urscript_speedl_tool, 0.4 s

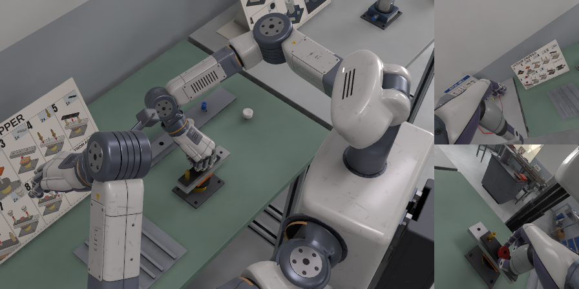R 34 1329 1048, 1 100 0, 92 -1 -39, 12, tips 15 28 124, 15 67 126, 7 44 72, -10 40 64, -21 39 58. L -177 887 619, 0 100 0, 87 0 -49, 96, tips 15 12 123, 21 -106 124, 4 -106 125, -13 -107 122, -28 -104 102. Base. Camera 1435, 5 76 64, 100 -6 0

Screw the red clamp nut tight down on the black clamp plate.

speedl(in_tool([0.000, 0.001, 0.001, 0.01, 0.00, 0.96]), a=5) # right
rq_move(255) # right
set_thumb([0.002, 0.008, -0.003]) # right
set_index([0.001, -0.004, -0.003]) # right
set_middle([0.000, 0.000, -0.007]) # right
set_ring([0.000, 0.000, -0.007]) # right
set_little([0.002, 0.003, -0.004]) # right
speedl(in_tool([0.000, 0.000, 0.000, 0.00, 0.00, 0.00]), a=5) # left
rq_move(0) # left
set_thumb([0.000, 0.000, 0.000]) # left
set_index([0.000, 0.000, 0.000]) # left
set_middle([0.000, 0.000, 0.000]) # left
set_ring([0.000, 0.000, 0.000]) # left
set_little([0.000, 0.000, 0.000]) # left
set_base([0.000, 0.000, 0.000])
